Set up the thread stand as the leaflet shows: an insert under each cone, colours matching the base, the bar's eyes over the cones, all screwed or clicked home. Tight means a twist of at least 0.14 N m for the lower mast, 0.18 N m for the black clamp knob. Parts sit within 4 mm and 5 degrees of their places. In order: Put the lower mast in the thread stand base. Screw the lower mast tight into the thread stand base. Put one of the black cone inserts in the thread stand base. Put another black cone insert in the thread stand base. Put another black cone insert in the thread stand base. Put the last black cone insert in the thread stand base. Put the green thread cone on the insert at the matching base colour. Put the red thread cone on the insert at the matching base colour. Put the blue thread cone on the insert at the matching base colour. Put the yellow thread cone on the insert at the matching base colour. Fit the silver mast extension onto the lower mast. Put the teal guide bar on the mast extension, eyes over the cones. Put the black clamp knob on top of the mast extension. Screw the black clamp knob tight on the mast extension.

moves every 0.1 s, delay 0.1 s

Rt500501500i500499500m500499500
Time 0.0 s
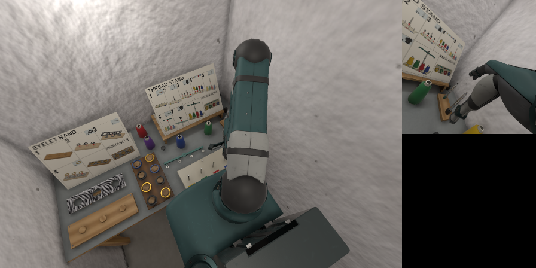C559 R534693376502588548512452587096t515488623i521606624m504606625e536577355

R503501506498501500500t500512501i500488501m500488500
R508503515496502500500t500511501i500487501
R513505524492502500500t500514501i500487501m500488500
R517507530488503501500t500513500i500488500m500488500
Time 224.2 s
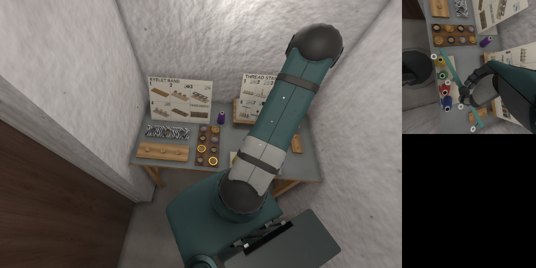C559 R585689368544580459442560555027t515526625i521568625m504568625e558555334

R497500491500441500500
R499500491499441500500
R501500491499440500500
R504501491500440500500
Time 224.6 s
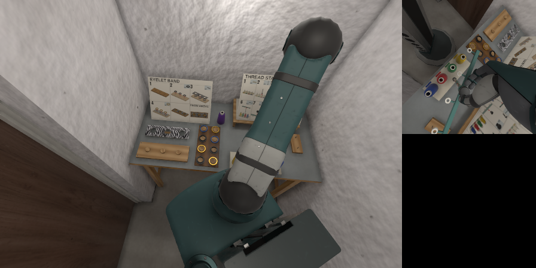C559 R584689366560580508421560489027t515526625i521568625m504568625e556552331

R505503492500445500500
R503502496500466500500
R500500499500487500500
hold
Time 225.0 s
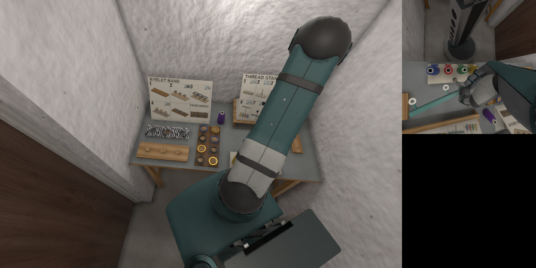C559 R585690365543580542443560444027t515526625i521568625m504568625e557551329

hold
Rt500506500i500495500m500495500
hold
Ri500495500m500495500
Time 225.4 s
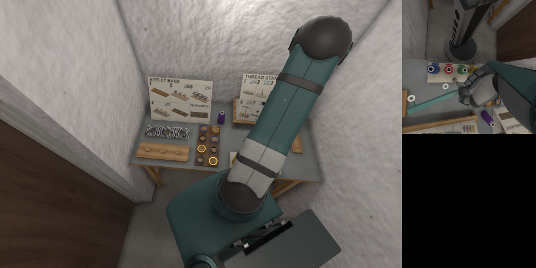C559 R585690365543580543444560444022t515529625i521566625m504566625e557551329

Rt500505500i500495500m500495500
Rt500500499i500495500m500495500
Ri501500500m500495500
Rt500505499i500497499m500499499
R501500501t501509498i500495498m500499498
R501500501500504500500t501510498m500498498
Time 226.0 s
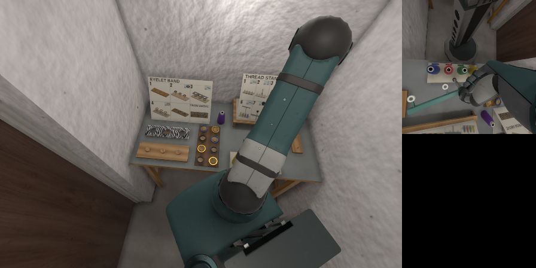C559 R585690365543580543444560444013t515533624i521562626m504561626e558551329

R498500504500525500500t501505499
R496501507500547500500
R497501509500558500500
R499501510500560500500
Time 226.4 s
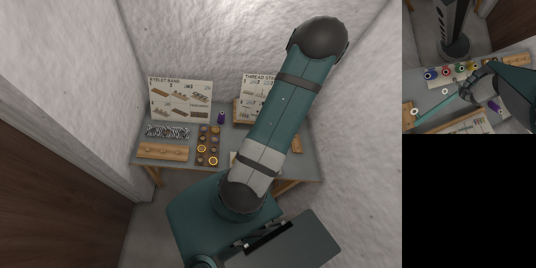C559 R585690366557580519424560475011t515535624i521561625m504561625e556552332

R501501510500560500500
R503501510500560500500
R505501509500560500500
R507501507500560500500
